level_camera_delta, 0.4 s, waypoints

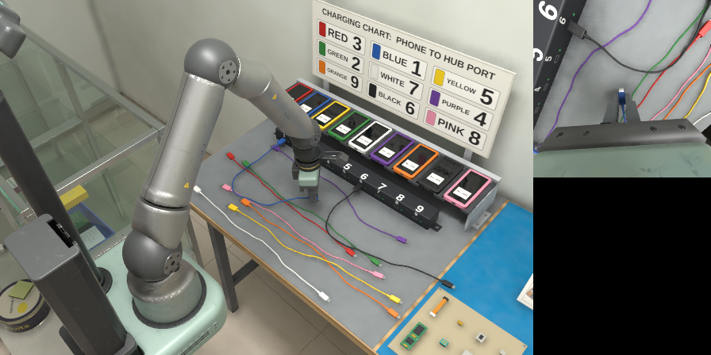R 55 1014 929, 8 100 -1, -14 0 -99, 11. Base. Camera 1879, -5 71 70, 100 7 0

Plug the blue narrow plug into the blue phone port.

R452440635500447500489
